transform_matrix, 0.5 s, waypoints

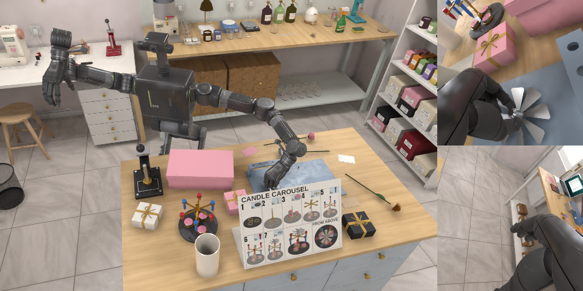R 480 -248 454, 0 0 -100, 100 0 0, 96, tips 15 -12 123, 21 106 124, 4 106 125, -13 107 122, -28 104 102. L 394 633 38, 1 0 -100, -70 71 0, 3, tips 15 -35 125, 15 -62 126, 6 -43 74, -10 -40 66, -22 -39 60. Base. Camera 1431 575 1186, -73 -14 -67, -21 98 2
right matrix: 0.000 1.000 0.002 0.480 1.000 0.000 0.000 -0.248 0.000 0.002 -1.000 0.454; gripper: 0.096; thumb: 0.015 -0.012 0.123; index: 0.021 0.106 0.124; middle: 0.004 0.106 0.125; ring: -0.013 0.107 0.122; little: -0.028 0.104 0.102
left matrix: -0.711 -0.704 0.006 0.394 -0.704 0.711 0.000 0.633 -0.005 -0.004 -1.000 0.038; gripper: 0.003; thumb: 0.015 -0.035 0.125; index: 0.015 -0.062 0.126; middle: 0.006 -0.043 0.074; ring: -0.010 -0.040 0.066; little: -0.022 -0.039 0.060
base: 0.000 0.000 0.000

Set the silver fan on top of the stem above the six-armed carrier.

right matrix: 0.000 1.000 0.003 0.481 1.000 0.000 0.000 -0.247 0.000 0.003 -1.000 0.454
left matrix: -0.696 -0.718 0.004 0.402 -0.718 0.696 -0.001 0.625 -0.002 -0.004 -1.000 0.087; gripper: 0.000; thumb: 0.017 -0.051 0.119; index: 0.018 -0.046 0.120; middle: 0.006 -0.044 0.069; ring: -0.010 -0.040 0.061; little: -0.020 -0.040 0.056
